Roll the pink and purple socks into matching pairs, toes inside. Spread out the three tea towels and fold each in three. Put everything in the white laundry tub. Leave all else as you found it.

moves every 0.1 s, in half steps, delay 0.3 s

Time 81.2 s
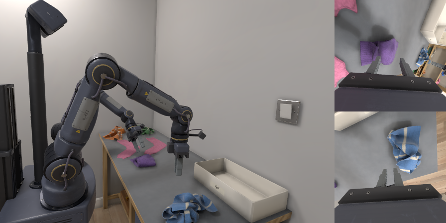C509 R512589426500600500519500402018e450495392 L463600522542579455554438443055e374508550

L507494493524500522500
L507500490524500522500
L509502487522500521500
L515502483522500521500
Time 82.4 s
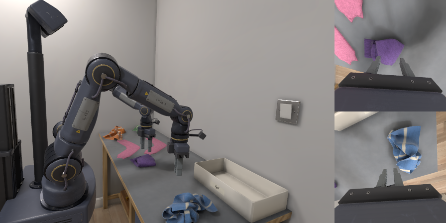C509 R512589426500600500519500402018e450495392 L472598513498600502568503427055e406504530

hold
L499498502
hold
L498502503500498500497
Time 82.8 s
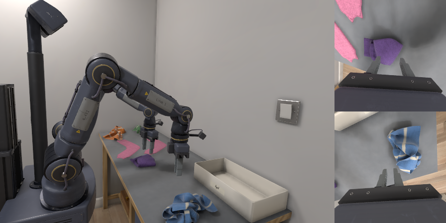C509 R512589426500600500519500402018e450495392 L473599511494600506568509427055e410505527

L492514511502492501500
L489528519505484504500
L486538522506480505500
L487546518505480506500
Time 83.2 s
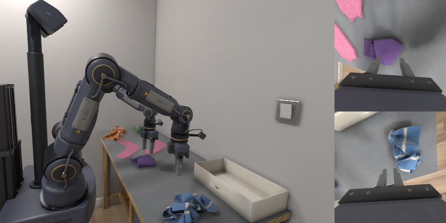C509 R512589426500600500519500402018e450495392 L473600512493600507570510429055e410505528

L490550510504484505500
L496546505503492502500
L497540500503498502500
L498530499
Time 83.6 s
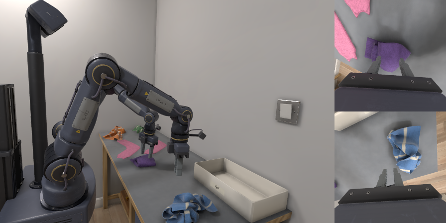C509 R512589426500600500519500402018e450495392 L471610516488599509579515440052e415508527

L498514499
hold
hold
hold
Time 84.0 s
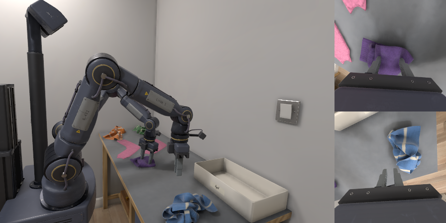C509 R512589426500600500519500402018e450495392 L471616516487599511579517441052e418511527

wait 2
L498502499500500500490
L498502499500500500490
L497502500500500500490
L497502500500500500490
L497502500500500500490
L498500499500500500490
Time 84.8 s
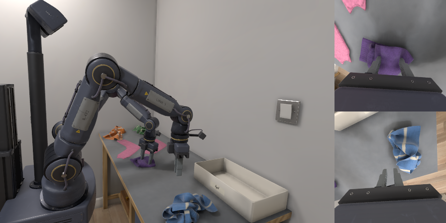C509 R512589426500600500519500402018e450495392 L471616516487599511579517441043e418511527

L498500499500500500490
L498500499500500500490
L498502499500500500490
L498502499498500499490
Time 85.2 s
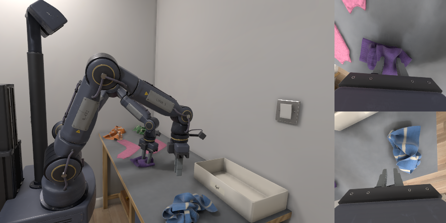C509 R512589426500600500519500402018e450495392 L471616516487599511579517441026e418511527

L498500499498500499492
L498500499500500500492
L500502500500500500494
L500502500498500499494
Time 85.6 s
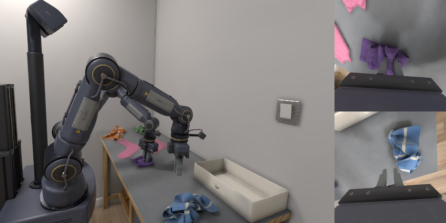C509 R512589426500600500519500402018e450495392 L471616516486599511579517441012e418511527

L498502499498500499494
hold
hold
L498504499
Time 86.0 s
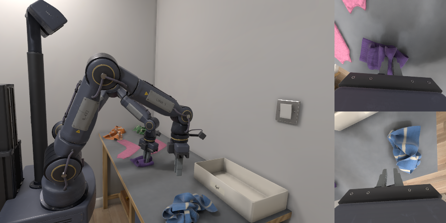C509 R512589426500600500519500402018e450495392 L471616516486599510579517441011e418511527

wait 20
L498496499498502496500
L498486499495504494500
L496474499491506489500
L494468501487508483500
L494468501482508480500
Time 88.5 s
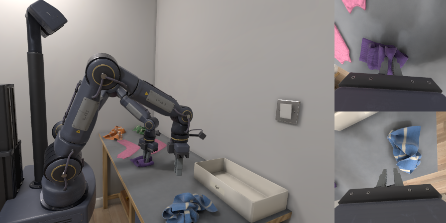C509 R512589426500600500519500402018e450495392 L471615516489599509579514440011e417510527

L494472501481510479500
L494478505481510479500
L494480505479510478500
L492484504476510478500e446502540
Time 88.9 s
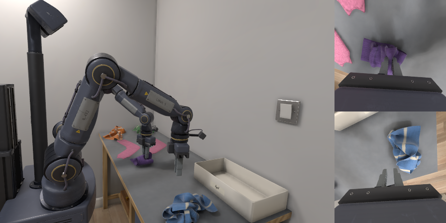C509 R512589426500600500519500402018e450495392 L470609516503600498576496435011e406505533

L491486506476510478500e450506542
L493490507479510478500e454510540
L493494507479510478500
L491498506478510479500
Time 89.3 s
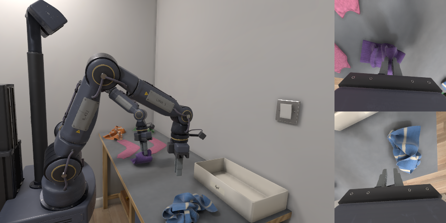C509 R512589426500600500519500402018e450495392 L469606518518597481568474432011e394505540

L490500507475508480500
L490502507475508480500
L489504509477510481500
L490504510477510481500
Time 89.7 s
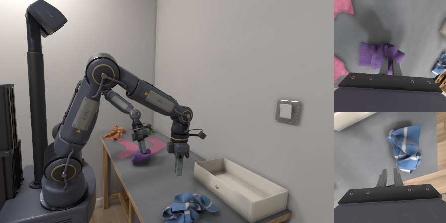C509 R512589426500600500519500402018e450495392 L467605519531588464558453434011e385509549

L490506510477508481500
L489510509477508481500
L487512508475508480500
L489516509476508482500
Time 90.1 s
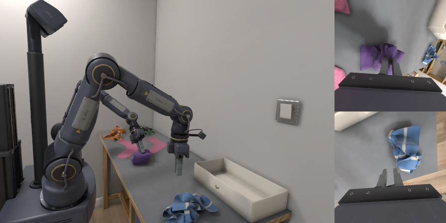C509 R512589426500600500519500402018e450495392 L465606522540575447546434440010e376519560

L489520509479506485500
L491520506484504488500
L493512503490504493500
L496506499495502496500
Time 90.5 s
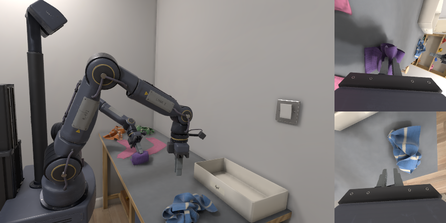C509 R512589426500600500519500402018e450495392 L463610524545559433534419451010e369535570

L498502499
hold
hold
hold
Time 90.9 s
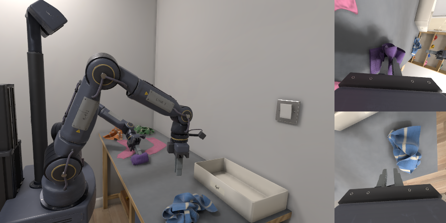C509 R512589426500600500519500402018e450495392 L462612524546554430530416455010e367541572

hold
L500496497504500501500
L501492496509498504500
L505488494515496511500
L507486490519494514500
L508488489523492516500
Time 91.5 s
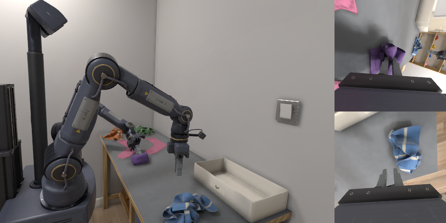C509 R512589426500600500519500402018e450495392 L462611524546557432532418452010e368538571

L507490490524492518500
L507494490525492520500
L507500490525490520500
L507504490523490519500
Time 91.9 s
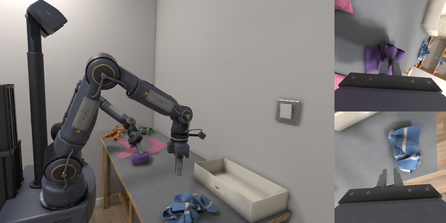C509 R512589426500600500519500402018e450495392 L464609522540575447546434441010e375523563

L510504490525490520500
L507504490524490522500
L507504490524490522500
L509504491524490522500
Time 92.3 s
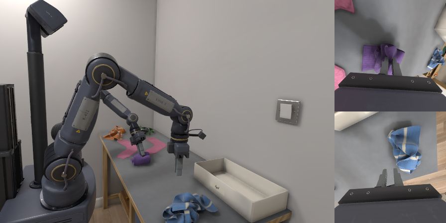C509 R512589426500600500519500402018e450495392 L466610520532587462558450435010e386511551

L510504490524490522500
L508508489522490521500
L507512490522492521500e554502463
L506514492521492522500e553508467
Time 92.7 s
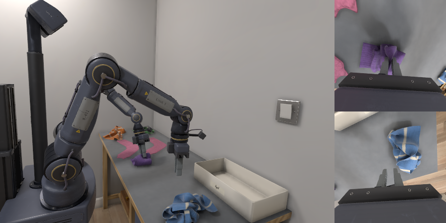C509 R512589426500600500519500402018e450495392 L469611518518597482570475433010e397506540

L506514492518492520500
L506512492514494515500
L502510494510496510500
hold
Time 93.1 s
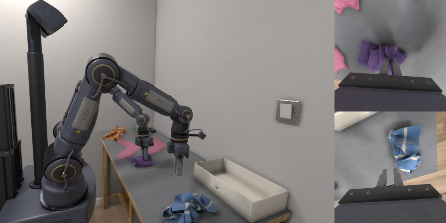C509 R512589426500600500519500402018e450495392 L470614516504600496576494435009e408506532

L498502499
hold
hold
L498502499500500500540
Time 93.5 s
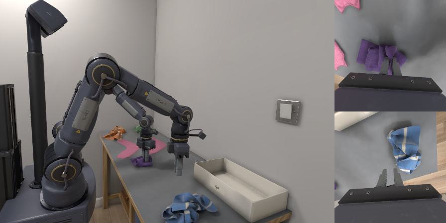C509 R512589426500600500519500402018e450495392 L471615516500600500577500436009e411507529

L498502499500500500540
L500500500500500500540
L499500502498500499540
L497500500498500499531
L497500500
hold
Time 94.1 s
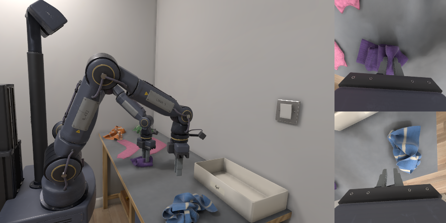C509 R512589426500600500519500402018e450495392 L471615516500600501577501436031e412507529

hold
hold
hold
L500482497500506500500
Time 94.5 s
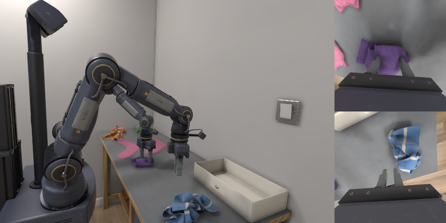C509 R512589426500600500519500402018e450495392 L471615516500600500577500436055e411507530

L501462496500512500500
L501454496500514500500
L501456496500514500500
L502456497500514500500
L502460497500512500500
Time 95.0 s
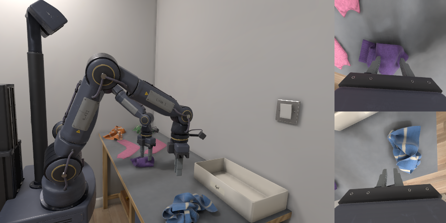C509 R512589426500600500519500402018e450495392 L471609515500600500572500431055e409505529

L500474497500508500500
hold
hold
hold
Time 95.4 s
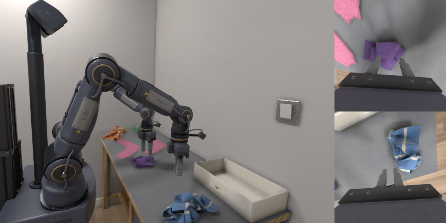C509 R512589426500600500519500402018e450495392 L472601514500600500566500425055e406503529

hold
L482500514500504500485
L465502529500508500500
L451510541498512499500
L443518545500516500500
L448526541500518500500
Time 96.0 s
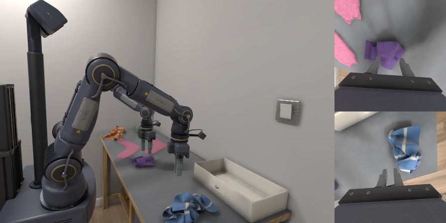C509 R512589426500600500519500402018e450495392 L469602516500600500564500423055e402502530

L459534532500518500500
L477540518498514499500
L489546509497510498500
L496544502497504498500
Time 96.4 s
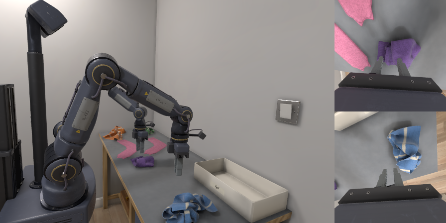C509 R512589426500600500519500402018e450495392 L459606525500600500555500416040e396502534

L497538500497500498500
L498520499
hold
hold
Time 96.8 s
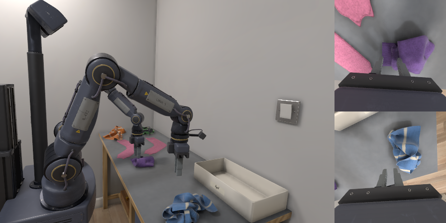C509 R512589426500600500519500402018e450495392 L457616527501600497550497413040e399505537

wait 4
L500502500
L500504500
L498504499
L498504499
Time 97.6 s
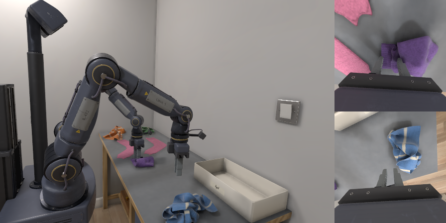C509 R512589426500600500519500402018e450495392 L457618527502600497550496413040e399505537

L498504499
L498506499
hold
hold
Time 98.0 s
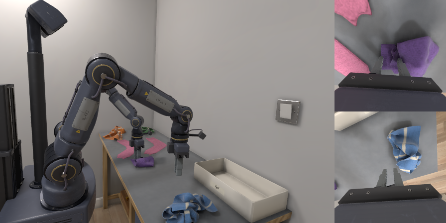C509 R512589426500600500519500402018e450495392 L457619527502600497550496413040e400506538

L498504499500500500461
hold
L500504497
L501504496
L500504493
L499504494
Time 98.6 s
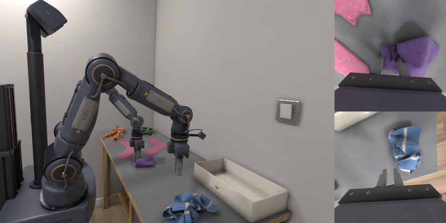C509 R512589426500600500519500402018e450495392 L457619527502600497550496413040e400506538

hold
L500506497
hold
L500506497
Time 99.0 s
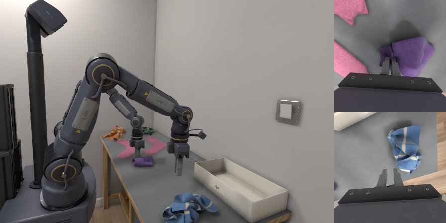C509 R512589426500600500519500402018e450495392 L458619526502600497550496413005e400506537

hold
hold
hold
L498496496
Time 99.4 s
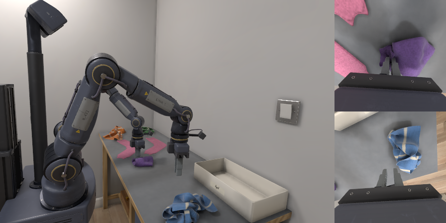C509 R512589426500600500519500402018e450495392 L458619526502600497550497413005e401506537

L498486496498500499500
L500468497
L500452497497500498500
L502442494
L501440496497498498500
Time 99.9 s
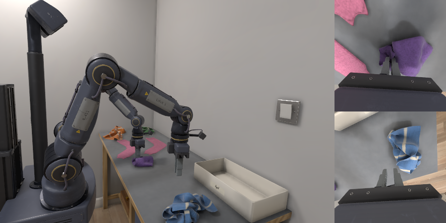C509 R512589426500600500519500402018e450495392 L458615525502600496550496413005e399504536

L504436495494496498500
L505436494492496497500
L507438490492496494500
L508438489489496492500
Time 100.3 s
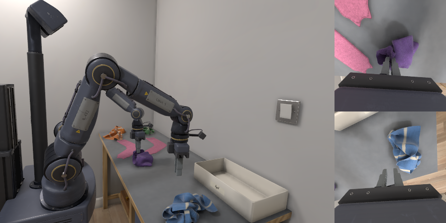C509 R512589426500600500519500402018e450495392 L458602524504600494551492414005e391500535

L510438490486494492500
L513436489486494492500
L513438489489494492500
L513438489489494492500
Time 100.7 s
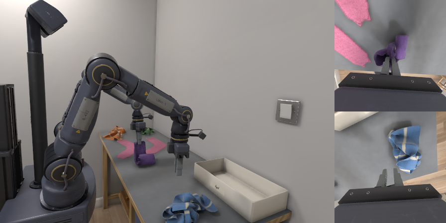C509 R512589426500600500519500402018e450495392 L461589522509599486553483417005e384497533

L513438492489494492500
L512438497487492491500
L513438499485488489500
L513436502485484487500
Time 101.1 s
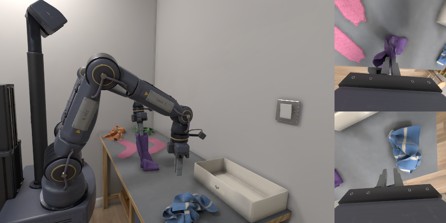C509 R512589426500600500519500402018e450495392 L464575520516596478555473421005e379495531

L515436506486482485500
L517436507486482485500
L519436508486484485500
L519436508486482485500
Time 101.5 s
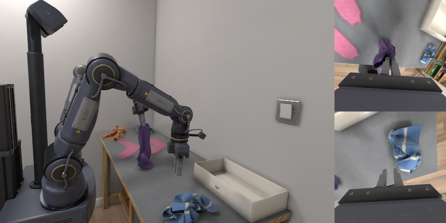C509 R512589426500600500519500402018e450495392 L467562521527592471560460431005e374494530

L517438510486482485500
L519438511486482485500
L521438512486482485500
L521440512486482485500
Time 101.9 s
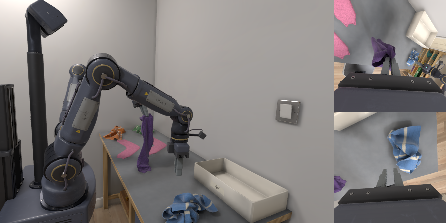C509 R512589426500600500519500402018e450495392 L471548523541585466563447444005e370493528

L519442514489482485500
L518444516492480484500
L519444518493478483500
L519448518495476484500
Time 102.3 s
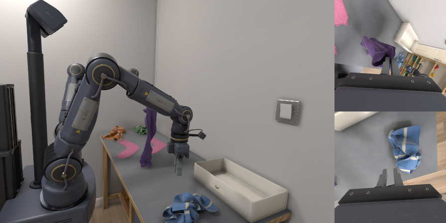C509 R512589426500600500519500402018e450495392 L476535526554576465564435458005e368493527

L518448520495476484500
L518446523495478484500
L516448526495478484500
L516450526495476484500
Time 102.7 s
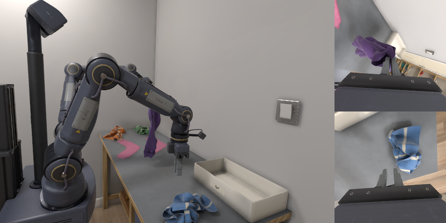C509 R512589426500600500519500402018e450495392 L481524531569567472561426472005e365492525

L516450529494476481500
L516452529494478481500
L515456531495478484500
L513460527495480486500
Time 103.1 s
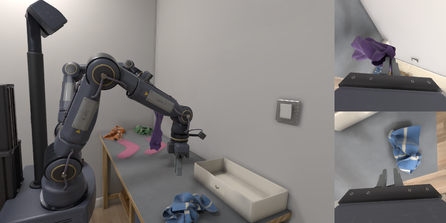C509 R512589426500600500519500402018e450495392 L485513536580557482555418485005e363491524

L509468519497484488500
L505478514499490492500
L501490506
L499496502498498499500
